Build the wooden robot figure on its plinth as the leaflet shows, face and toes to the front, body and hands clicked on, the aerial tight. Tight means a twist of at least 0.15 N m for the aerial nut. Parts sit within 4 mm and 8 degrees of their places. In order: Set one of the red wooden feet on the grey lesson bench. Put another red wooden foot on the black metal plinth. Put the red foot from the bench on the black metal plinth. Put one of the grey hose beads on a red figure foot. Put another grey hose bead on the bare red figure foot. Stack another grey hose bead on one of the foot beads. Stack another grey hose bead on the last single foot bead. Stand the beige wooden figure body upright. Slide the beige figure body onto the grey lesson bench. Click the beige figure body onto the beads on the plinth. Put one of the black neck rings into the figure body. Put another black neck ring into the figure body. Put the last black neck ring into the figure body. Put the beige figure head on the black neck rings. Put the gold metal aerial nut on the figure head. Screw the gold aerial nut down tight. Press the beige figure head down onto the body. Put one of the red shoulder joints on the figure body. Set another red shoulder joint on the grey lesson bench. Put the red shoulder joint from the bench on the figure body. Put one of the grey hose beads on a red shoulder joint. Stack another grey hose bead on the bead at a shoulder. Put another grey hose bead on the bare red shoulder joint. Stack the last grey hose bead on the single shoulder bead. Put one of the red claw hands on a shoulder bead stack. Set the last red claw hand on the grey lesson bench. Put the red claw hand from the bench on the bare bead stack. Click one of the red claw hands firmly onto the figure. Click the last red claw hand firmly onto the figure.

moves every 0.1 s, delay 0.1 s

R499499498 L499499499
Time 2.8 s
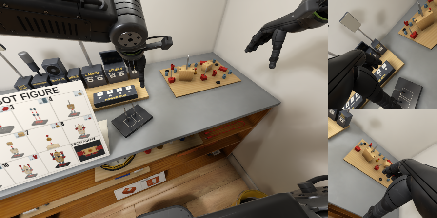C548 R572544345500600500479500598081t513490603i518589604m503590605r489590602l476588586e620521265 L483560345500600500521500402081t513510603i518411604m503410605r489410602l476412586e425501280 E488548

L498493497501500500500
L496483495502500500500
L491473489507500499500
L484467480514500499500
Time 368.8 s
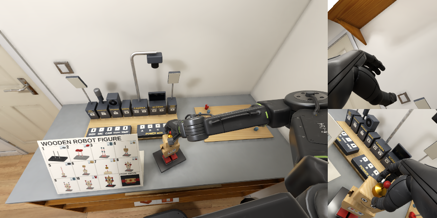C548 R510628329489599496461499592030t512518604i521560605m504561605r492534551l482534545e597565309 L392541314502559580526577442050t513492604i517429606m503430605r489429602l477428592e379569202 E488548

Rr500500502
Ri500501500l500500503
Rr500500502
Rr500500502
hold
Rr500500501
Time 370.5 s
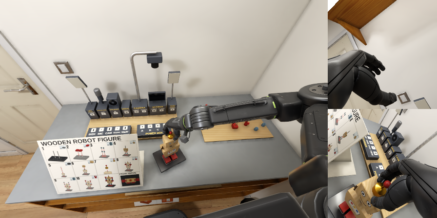C548 R510628329494599490422501563029t513518604i520560605m505560605r492534556l482533550e600557308 L392541314502559580526577442050t513492604i517429606m503430605r489429602l477428592e378569202 E488548

hold
hold
hold
Rt500502500i500498500m500497500
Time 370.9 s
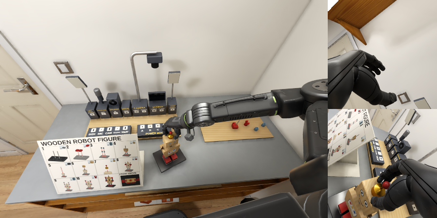C548 R510628330493599490416499554029t513518604i520560605m505560605r492534556l482533550e601555308 L392541314502559580526577442050t513492604i517429606m503430605r489429602l477428592e379569202 E488548

Rt500505500i500495500m500495500
hold
Rt500504500i500495500m500495500
Rt500499500i500497500m500495500
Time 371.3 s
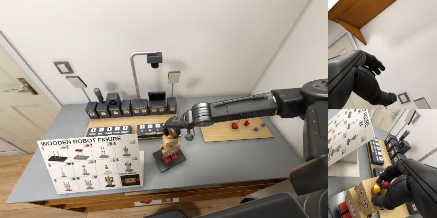C548 R510628330493599490416499554022t513522604i520556605m505556605r492534556l482533550e601555308 L392541314502559580526577442050t513492604i517429606m503430605r489429602l477428592e379569202 E488548

Rt500507498i499496499m500497499r500500499l500500499
Rt502524492i498490497m499491496r500500498l500500498
Rt504537483i497484494m499485492r500500497
Rt505537481i497482492m499483491l501500498
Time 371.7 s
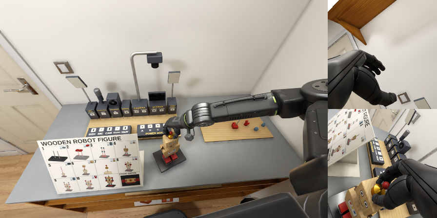C548 R510628330493599490416500554018t513524604i520554605m505555605r492534554l482533549e601555308 L392541314502559580526577442050t513492604i517429606m503430605r489429602l477428592e379569202 E488548

Rt504534483i498481492m500482491r500500498l501501498
R501499499500501500500t502526490i499485495m500485494r500500498
R501499499500504500500t501526489r500500498l500500498
R501500498500507500500t501529487m498485493r500500498l500500498
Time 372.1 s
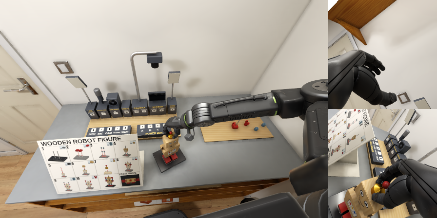C548 R510628330493599490416499555017t514524604i520553605m506555605r492534552l483534547e601555308 L392541314502559580526577442050t513492604i517429606m503430605r489429602l477428592e379569201 E488548

R501501498500512500500t502527488i498486495r500500498e499505500
R501501498500516500500t503527489r500500498l500500498
R501501499500519500500r500500498
R501501499500521500500t504528488m500484493r500501498l500501498
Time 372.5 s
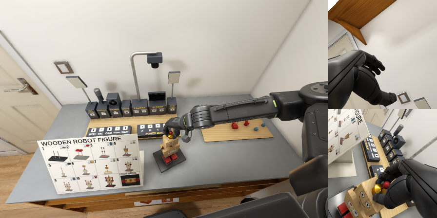C548 R510628330492599491425500566016t512525604i521553605m505555605r492534549l482534545e601557308 L392541314502559580526577442050t513492604i517429606m503430605r489429602l477428592e379569202 E488548

R501501499500521500500t505532485i497484494m500482491
R501501499500521500500t507535482i496483493m499480490
R501500499500521500500t508536480i496483492m497479489r499501499
R501500499500521500500t510536481
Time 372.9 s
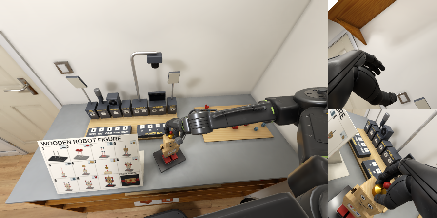C548 R510628330490599493442500582016t508525604i520552605m508555605r492535548l482535543e600561308 L392541314502559580526577442050t513492604i517429606m503430605r489429602l477428592e379569202 E488548

R501500499500518500500m495478489r500501499
R500500499500514500500t513533483i497486494m494479490
Rt515536480i496485493m494477488r500501500
R501500499500504500500i497487494m498477488
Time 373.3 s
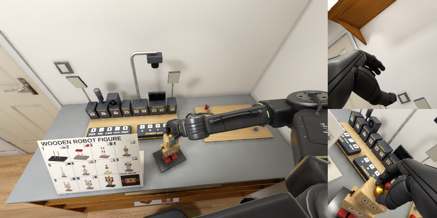C548 R510628330489599495459500591014t507526603i520549604m504556605r492536547l482535543e598564309 L392541314502559580526577442050t513492604i517429606m503430605r489429602l477428592e379569202 E488548

hold
Ri498486494
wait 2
R501500499t507520493i499493497m498488495
Rt501500500i501500500m500499500
Rt500499500i500501500m500501500
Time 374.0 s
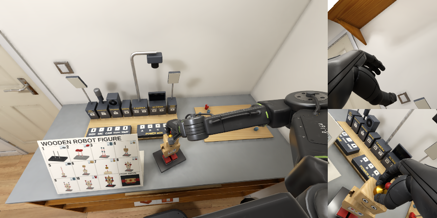C548 R510628330489599496461500592015t509525604i519550604m507556605r492536547l482535543e597565309 L392541314502559580526577442050t513492604i517429606m503430605r489429602l477428592e379569202 E488548

Rt500499500i500501500m501501500
Rt501499500i500502500m500502500
Rt501498500i500502500m500502500
Rt502494500i500508501m499505500r500498502l500500502
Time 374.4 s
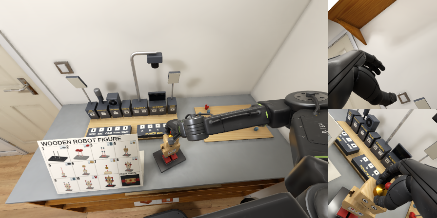C548 R510628330489599496461500592021t509522604i520553604m507559606r492536547l482535543e597565309 L392541314502559580526577442050t513492604i517429606m503430605r489429602l477428592e379569202 E488548

Rt502495500i500509500m499503499r500497503l500499503
Rt502497500i500508500m499501499r500499505l501498503
Rt502500500i500502500m499499500r500500503l500499504
Rr500500502
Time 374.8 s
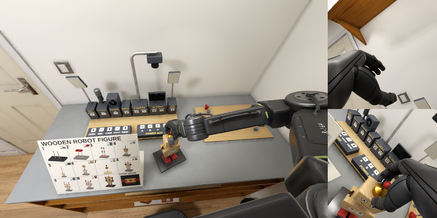C548 R510628330489599496461500592032t511517604i520562605m506561605r492534551l482533546e597565309 L392541314502559580526577442050t513492604i517429606m503430605r489429602l477428592e379569202 E488548

Rr500500502
Rl500500501
Rr500500502l501500501
Rr500500502
hold
Rl500500501
hold
Ri500499501m500499500
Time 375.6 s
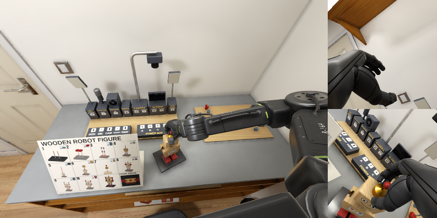C548 R510628330489599496461500592030t512518604i520561605m505561605r492534555l482533550e597565309 L392541314502559580526577442050t513492604i517429606m503430605r489429602l477428592e379569202 E488548

R502498499t501505500i500498500m500497499
R503498500500496500500t500501501i500499500m500499500
R503497500500483500500
R502498500500468500500t500498500m500501500e510481495
R501499499500456500500m500501500
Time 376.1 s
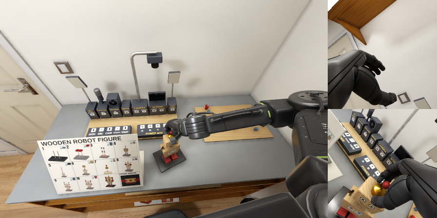C548 R510628330490599494452500588028t513519605i520560605m505559605r492534555l482533550e599564309 L392541314502559580526577442050t513492604i517429606m503430605r489429602l477428592e379569202 E488548

R501500500500453501500
R500499500500465501500
hold
hold
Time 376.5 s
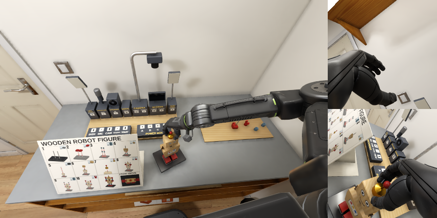C548 R510628330493599490418500557029t513518604i520560605m505560605r492534555l482533550e601556308 L392541314502559580526577442050t513492604i517429606m503430605r489429602l477428592e378569202 E488548

hold
hold
hold
Rt500505500i500495500m500495500
hold
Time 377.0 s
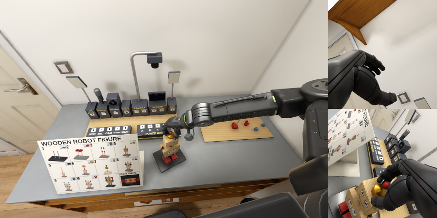C548 R510628330494599490416500555029t513519604i520560605m505560605r492534555l482533550e600555308 L392541314502559580526577442050t513492604i517429606m503430605r489429602l477428592e379569202 E488548

Ri500495500m500495500
Rt500499500i500495500
Rt500501500i500499500m500499500
Rt501517495i499494498m500493497r500500499l500500499
R501500500t503532487i498487495m499487494r500500497l500500498
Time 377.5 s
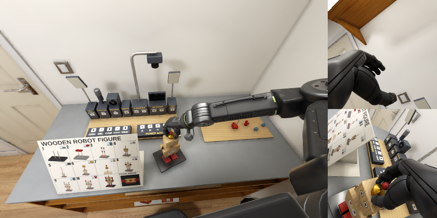C548 R510628330494599490416500555022t513520605i520554606m505555606r492534555l482533550e600555308 L392541314502559580526577442050t513492604i517429606m503430605r489429602l477428592e379569202 E488548

Rt505538480i497481492m499482491l501500498
Rt505536481l501500498
Rt504533484m500481491r500500498l501500498
R501499498500501500500t501525490i497486495m500485494r500500498
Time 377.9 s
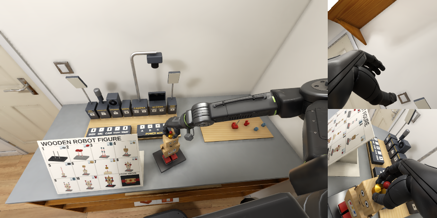C548 R510628330493599490416500555016t514525604i521553605m504555605r492534553l482533548e600555308 L392541314502559580526577442050t513492604i517429606m503430605r489429602l477428592e379569201 E488548

R501499498500505500500r500500498l500500498
R501500498500509500500t502530486i497485494m499483492r500500498l500500498
R501501498500514500500t502526489i497487495m500485493r500500498
R501501498500518500500r500501498l500500498
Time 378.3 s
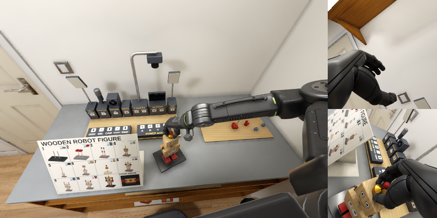C548 R510628330493599491419500558016t513525604i520553605m504555605r492534550l482533545e601556308 L392541314502559580526577442050t513492604i517429606m503430605r489429602l477428592e379569201 E488548

R501501499500520500500t504528488i497486495m500484493l500501498
R501501499500521500500i498486495
R501500499500521501500t506531485i498484494m499482491r500501499
R501500499500521500500t508534482i498483493m499480490l500501499e494510503
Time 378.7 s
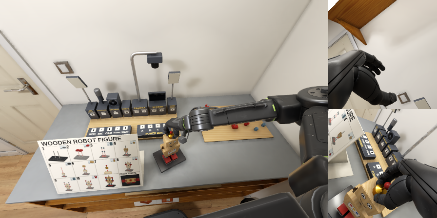C548 R510628330491599492433500574016t510525604i519552605m506556605r492535548l482534543e601560308 L392541314502559580526577442050t513492604i517429606m503430605r489429602l477428592e379569202 E488548

R501500499500521500500t510536481m499478489
R500500499500519500500m497478489r499501499
R500500499500516500500t510529486i496489495m496481491
R501501499500512500500t510529487i498495498m501480491
